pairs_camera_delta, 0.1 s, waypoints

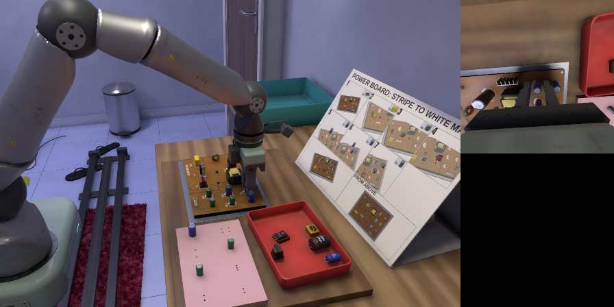R 44 80 902, 1 87 49, 22 48 -85, 27. Base. Camera 561, -1 -87 -49

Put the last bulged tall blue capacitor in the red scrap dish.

position x=+0 y=-3 z=-2 rotation rx=+0.1 ry=+0.5 rz=+0.0 | base forward=+0 left=+0 turn_left=+0.0
